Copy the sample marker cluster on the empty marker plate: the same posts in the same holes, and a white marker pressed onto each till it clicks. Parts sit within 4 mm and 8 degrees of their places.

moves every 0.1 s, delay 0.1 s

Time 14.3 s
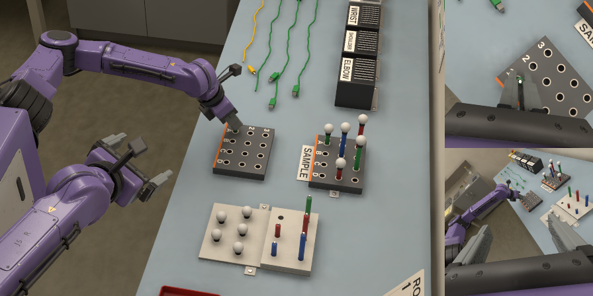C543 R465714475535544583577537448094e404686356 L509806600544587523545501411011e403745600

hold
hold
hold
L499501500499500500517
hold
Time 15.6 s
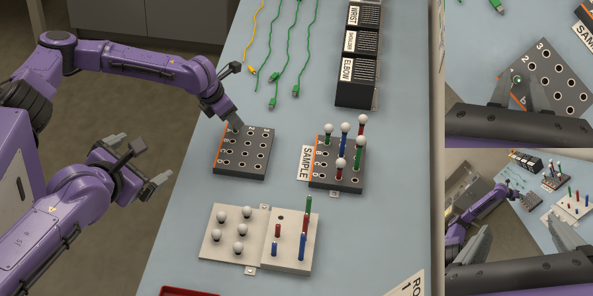C543 R465714475535544583577537448094e404686356 L509796598544587521544500410028e402745600

L513473453500508501500e521483501
L515486443500509501500
L517492439500510501500
L516497438500511500500
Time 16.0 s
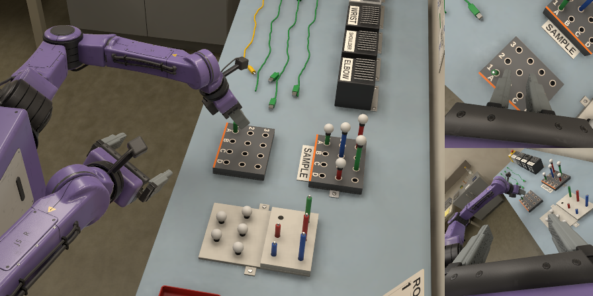C543 R465714475535544583577537448094e404686356 L514789580546587517534501406028e410738600

L516499438500512500500
L515500437499512500500
L516500437499513500500
L516500437499513500500
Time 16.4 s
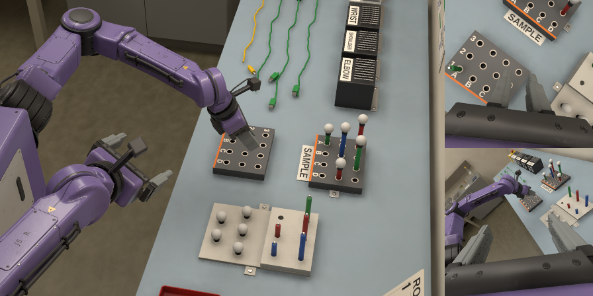C543 R465714475535544583577537448094e404686356 L519789558547587511521501402028e424725596

L516500438499513500500
L516500437499512500500e542472471
L516500437499511500500e540477469
L517501437499511500500e539481466
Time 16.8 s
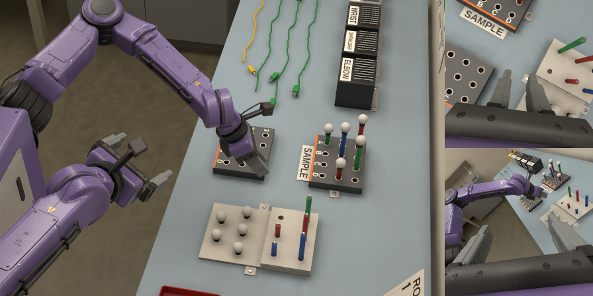C543 R465714475535544583577537448094e404686356 L525789536548588504506501400028e439714586

L516502438499510500500e538486463
L515504442499509500500e534491464
L513506449499507500500e529495467
L509511465499505500500e521500476
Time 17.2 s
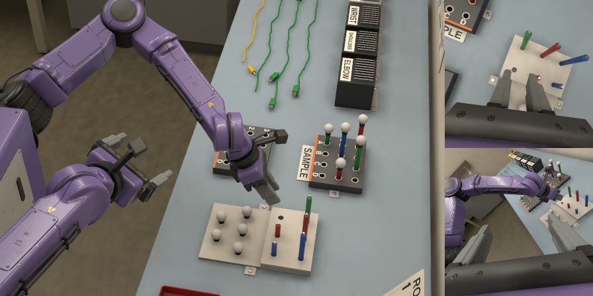C543 R465714474535544583577537448094e404686356 L529790515547588498495501400028e451709573

L505514481e513504486
L502512494
L501507500
L501502501500500499500
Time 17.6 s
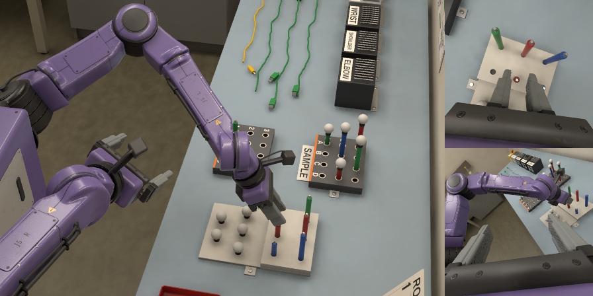C543 R465714474535544583577537448094e404686356 L531794510547588497493500400028e454710569

hold
hold
L500514500
L500527501
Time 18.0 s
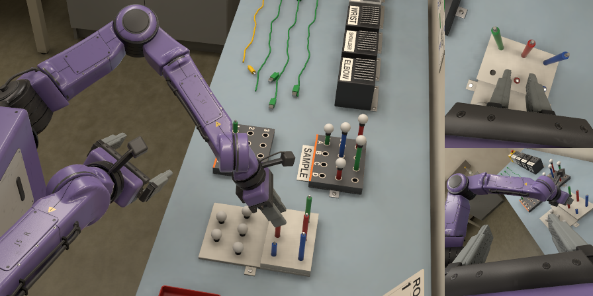C543 R465714474535544583577537448094e404686356 L531795510548588497493500400028e455711569

L500533501
L500525500
L500514500
L499506500
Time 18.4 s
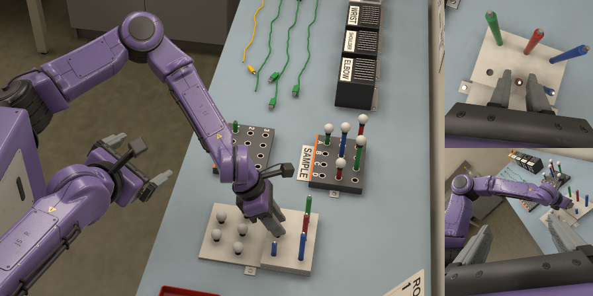C543 R465714474535544583577537448094e404686356 L531805511548588497493500400028e457714567

hold
hold
hold
L500500500500500500472
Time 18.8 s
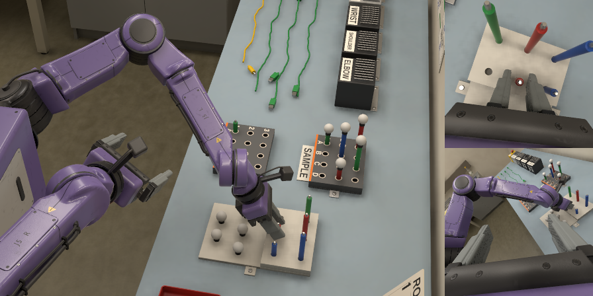C543 R465714474535544583577537448094e404686356 L531806511548588497493500400028e457714567

hold
hold
hold
L500498500
L500488500
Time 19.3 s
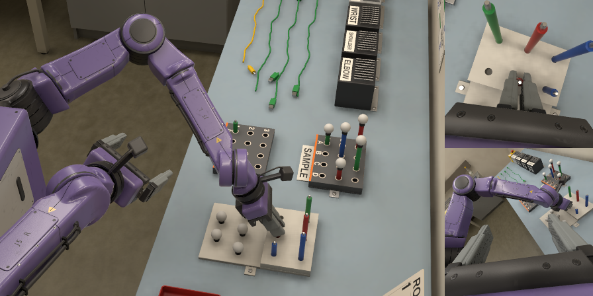C543 R465714474535544583577537448094e404686356 L531806511548588497493500400011e457714567

L500477502e493495508
L496471513500499500500e485492517
L491473527500496500500e478495526
L486480542500494500500
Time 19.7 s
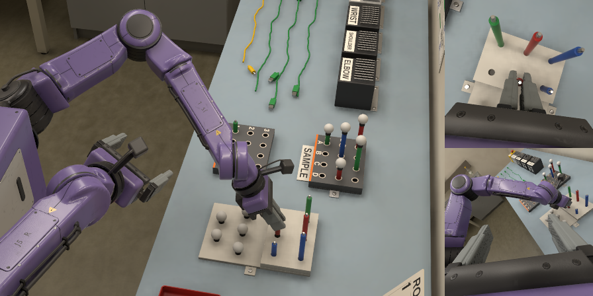C543 R465714474535544583577537448094e404686356 L530797514548588497494500400011e453712572

L483488552500492501500
L481495558500490501500
L480498560500489501500
L479500560501488500500
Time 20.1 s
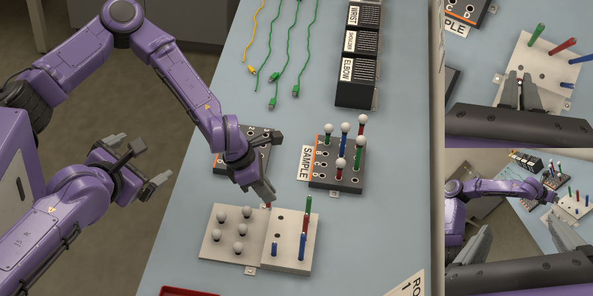C543 R465714475535544583577537448094e404686356 L525794531548588501504500400011e440714585

L479501560501489500500e456529532
L480502560501489500500
L480503560501490500500
L481505556500491500500
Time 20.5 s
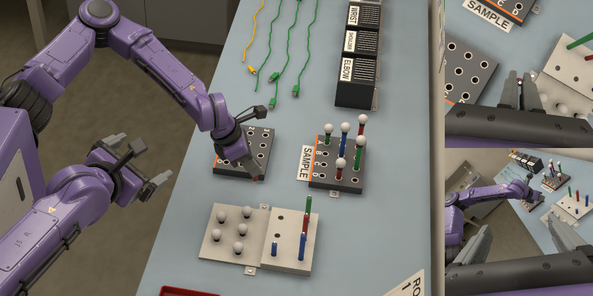C543 R465714474535544583577537448094e404686356 L518794552548588508516500401011e424725596

L483507549501492501500
L489512534
L494516519
L498513507500499500500
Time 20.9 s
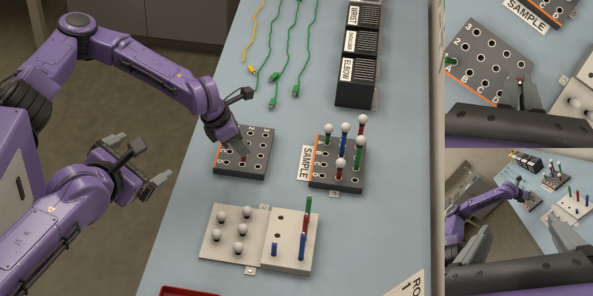C543 R464714475535544583577537448094e404686356 L513796567546588512524500403011e414734599

L500507502
hold
hold
hold
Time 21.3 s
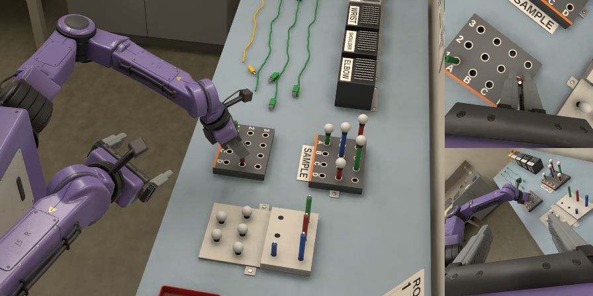C543 R465714475535544583577537448094e404686356 L513799569546588512525500403011e414735599

L500503499
L500506499
L500509500
L500511500
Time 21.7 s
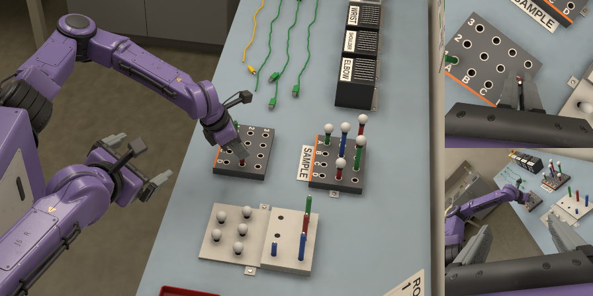C543 R465714474535544583577537448094e404686356 L513801568546588512525500403011e414734599

L500514500
L500515500
L499512500
hold
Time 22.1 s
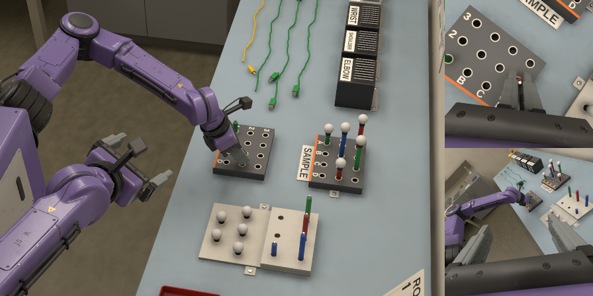C543 R465714474535544583577537448094e404686356 L513806568546588512525500403011e416733599

hold
hold
L500501500
L500501500500500500517
hold
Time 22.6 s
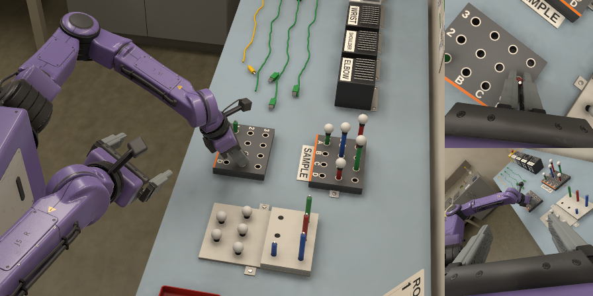C543 R465714474535544583577537448094e404686356 L512806568547588512525500403011e416733599

hold
hold
L500497500
L500487500
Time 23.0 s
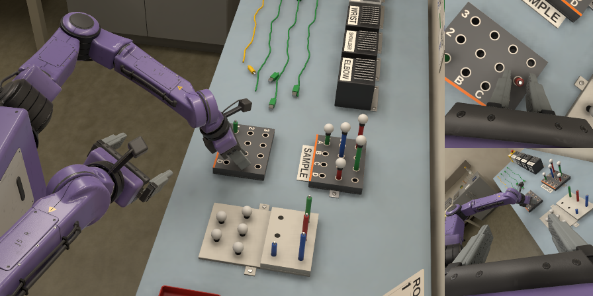C543 R465714475535544583577537448094e404686356 L512806568547588512525500403028e416733599

L501473499
L502458496500501500500
L505450491500503500500
L511448479500505500500
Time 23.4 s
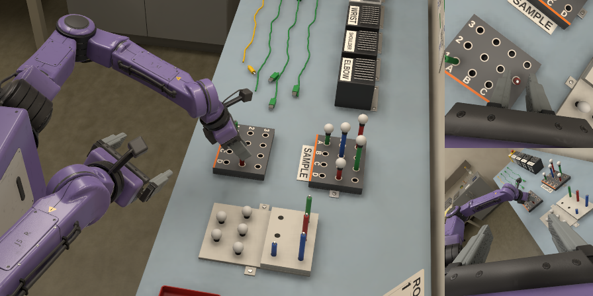C543 R465714475535544583577537448094e404686356 L513794567547588511524500403028e413735599

L519452467501506500500
L526463454501507499500
L531473447500508499500
L532485442500509499500
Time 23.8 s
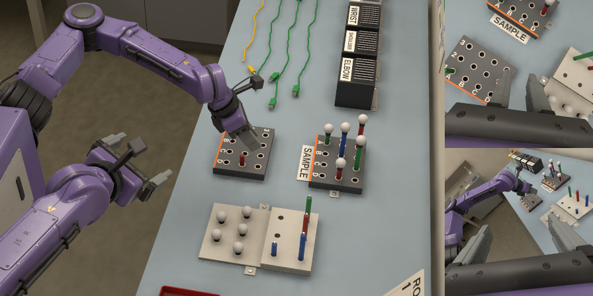C543 R465714474535544583577537448094e404686356 L522779551549587508515501401028e425722595

L533491440500509499500
L533497439500509499500
L534499439499509498500e545478459
L534501439499509498500e542487458
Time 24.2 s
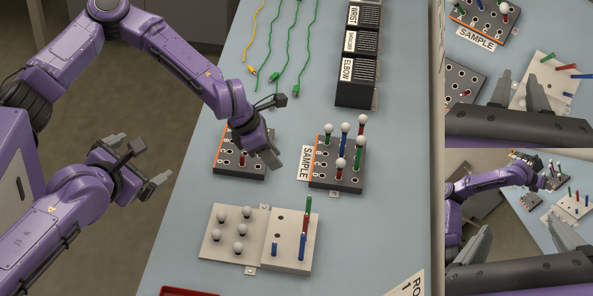C543 R465714475535544583577537448094e404686356 L532778532550587504505501400028e442708582

L533502440499509498500e539493457
L530504444499507499500e536496456
L527506451499506499500e530501460
L518512466
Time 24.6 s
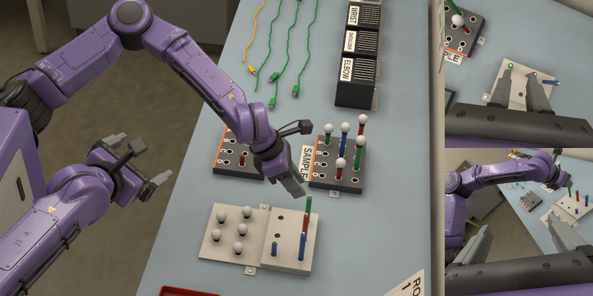C543 R465714474535544583577537448094e404686356 L544779510551586498496500400028e455706566

L510516481
L504514494500501499500
hold
hold
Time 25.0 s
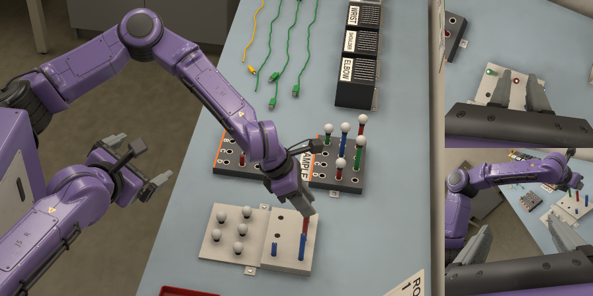C543 R465714475535544583577537448094e404686356 L546783507551586498494501400028e458708561

hold
hold
L500516500
L500530501
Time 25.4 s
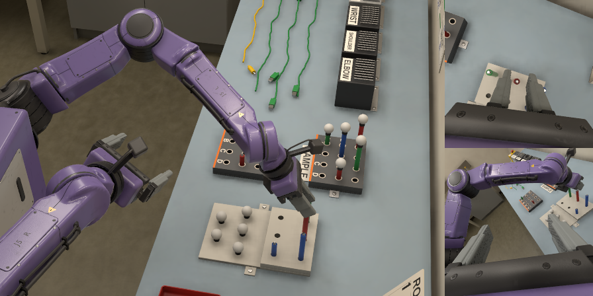C543 R465714474535544583577537448094e404686356 L546784507551586497494500400028e459708561

L499536501
L500528500e505513498
L500516500
hold
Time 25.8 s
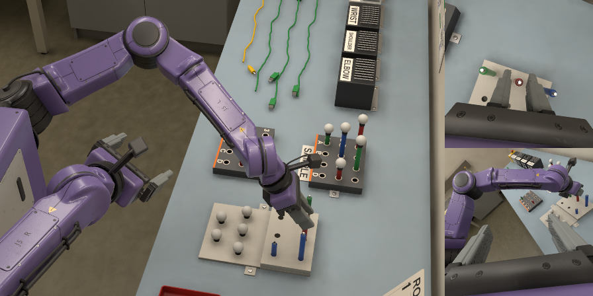C543 R465714474535544583577537448094e404686356 L546795507551586498494501400028e461713560

hold
L499500500
hold
L500500500500500500472
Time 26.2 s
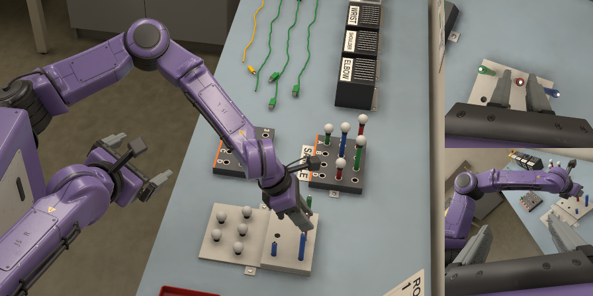C543 R465714474535544583577537448094e404686356 L545795507551586497494500400028e461713560

hold
hold
hold
L500498500
L500487500
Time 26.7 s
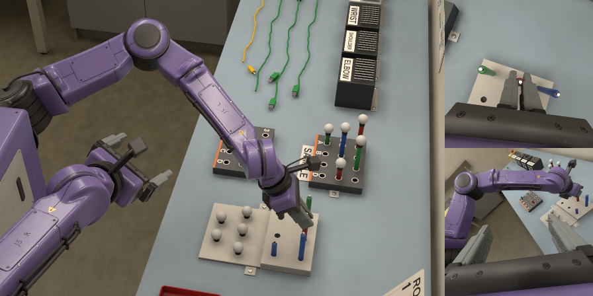C543 R465714474535544583577537448094e404686356 L546795508551586497494500400011e461713560

L500474500
L499458503500499500500
L498449508500497500500
L496445519500495500500e483482517
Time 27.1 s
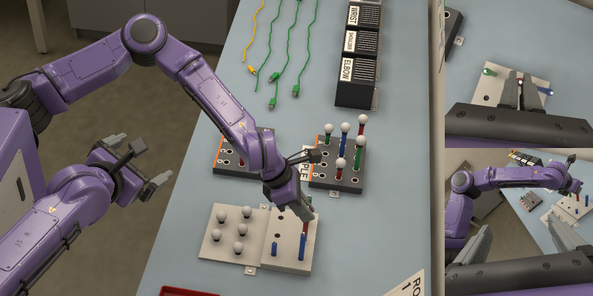C543 R465714474535544583577537448094e404686356 L545783508552586498495500400011e458708562

L494447532500494500500
L491456545500493501500
L489465555500493501500
L487476562500492501500
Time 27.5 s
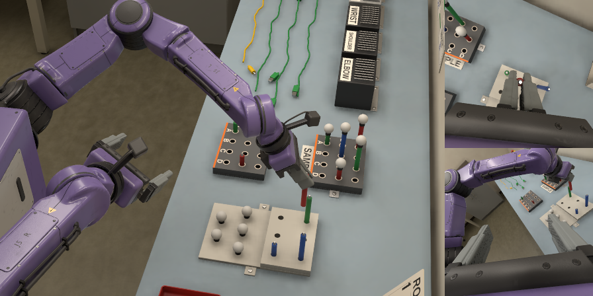C543 R465714474535544583577537448094e404686356 L543768519552586501502500400011e450703572

L487483565500492500500e469510536
L486490567501491500500e468515535
L486494568501491500500e470519532
L486498568501491501500
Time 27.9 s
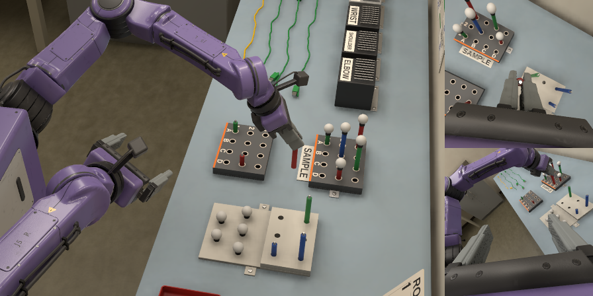C543 R465714474535544583577537448094e404686356 L539762542552585506511500401011e438708584

L486501568500491501500
L486504568500491501500
L486507568501491500500
L486513567501491500500
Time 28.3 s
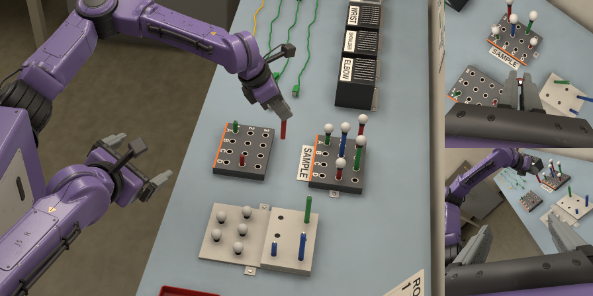C543 R465714474535544583577537448094e404686356 L535762566550586511522500402011e428715593

L487520564501492500500
L487531559500493500500
L489540551500493500500
L492547537500494500500
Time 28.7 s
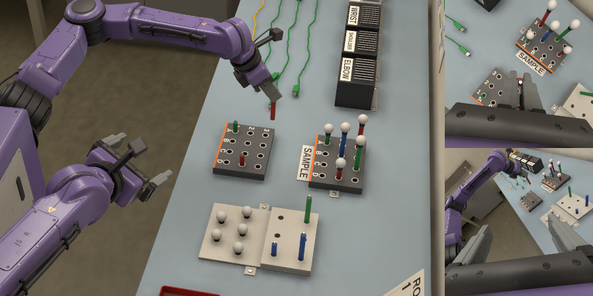C543 R465714475535544583577537448094e404686356 L530770588549586516531500405011e421725597

L495548523501495500500
L497542511501497500500
L499532503
L499518500
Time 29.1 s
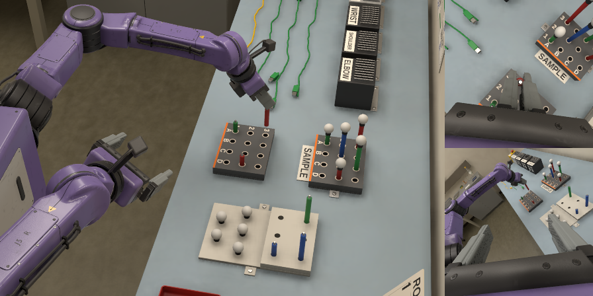C543 R465714475535544583577537448094e404686356 L529786596548586519536500407011e420728598

hold
hold
hold
hold
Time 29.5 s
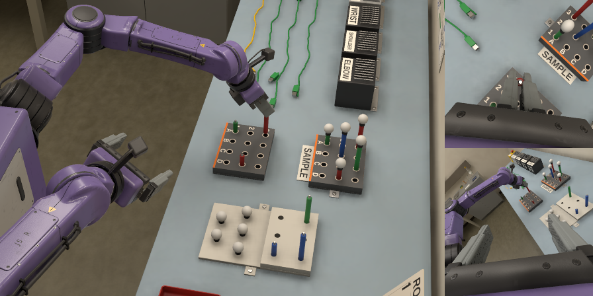C543 R465714475535544583577537448094e404686356 L529789596548586519536500407011e420728598

L500503500
L500506499
L500509500
L500511500
L500514500
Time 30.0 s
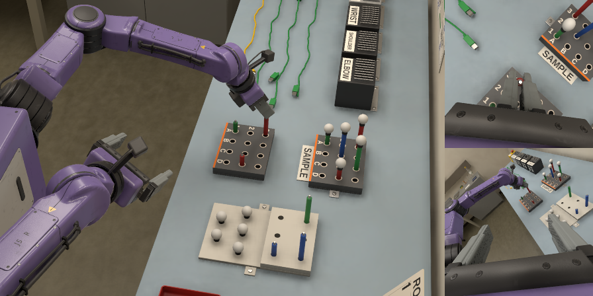C543 R465714475535544583577537448094e404686356 L529792596548586519536501407011e421727597

L500515499
L500511499
L499506500
hold
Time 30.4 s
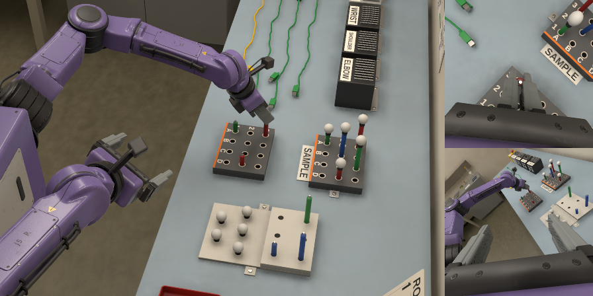C543 R465714475535544583577537448094e404686356 L529796596548586519536500407011e422727597

hold
hold
L500501500500500501517
hold
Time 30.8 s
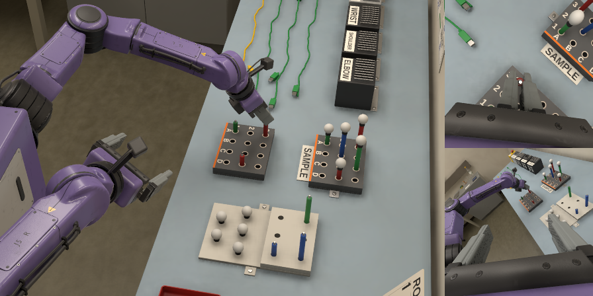C543 R465714474535544583577537448094e404686356 L529796596548586519536500407011e422727597

hold
hold
L500497500
L500488500
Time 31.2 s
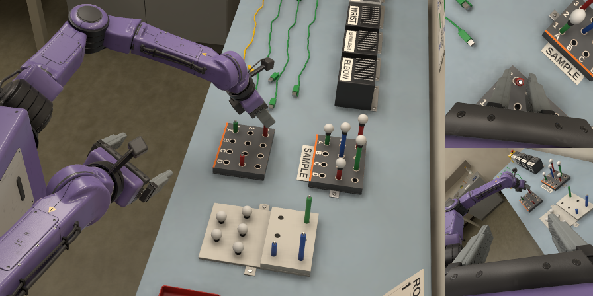C543 R465714475535544583577537448094e404686356 L529796596548586519536501407028e422727597

L500476499
L501463493500501500500
L502457485500502500500
L505462469500504500500
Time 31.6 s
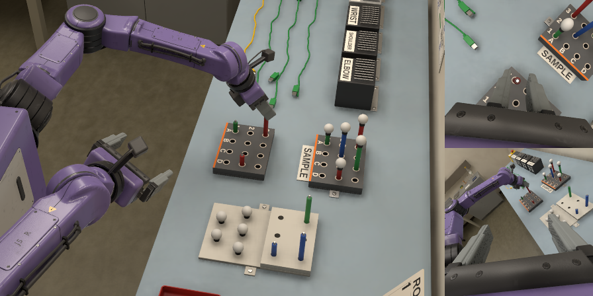C543 R465714475535544583577537448094e404686356 L529785594548586518535500406028e420727598

L507473453500506500500
L509484442500508500500e518482492
L510492438500509501500e522481489
L510497437500509501500
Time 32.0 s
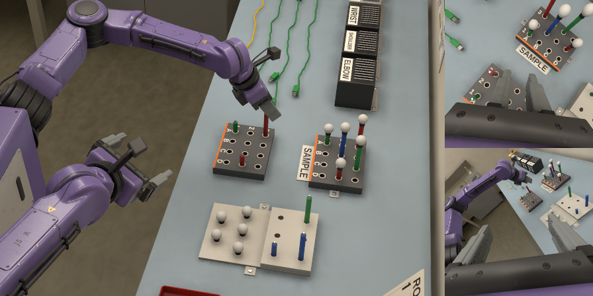C543 R465714474535544583577537448094e404686356 L532778573549586514526501403028e425721595

L510499436499509500500
L509500436499510500500
L509500436499511500500
L509500436500511500500
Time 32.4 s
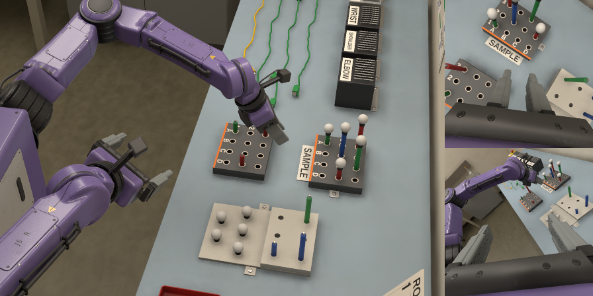C543 R465714475535544583577537448094e404686356 L535778550550586508514501401028e435713589

L510500436500511500500e529483474
L509500436500510500500e529488473
L509500436499510500500
L509500437499510500500
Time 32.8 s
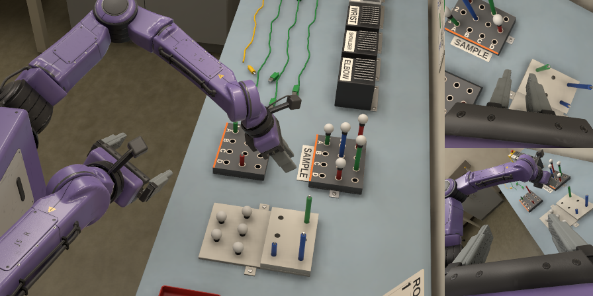C543 R465714475535544583577537448094e404686356 L538778528551586502502501400028e446708579

L509500437499510500500
L509500437500509500500
L509501437500508500500e526496461
L509503441499507500500
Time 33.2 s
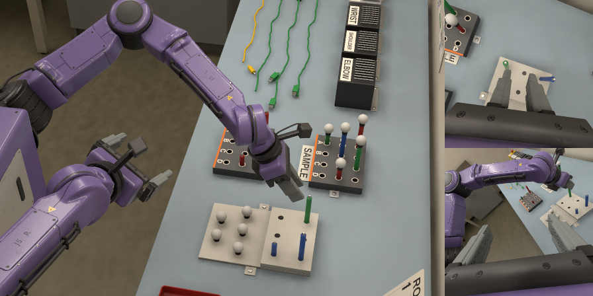C543 R465714474535544583577537448094e404686356 L541778506550587497491501400028e455705565

L508506449499506500500
L505512466
L503515482
L501512495
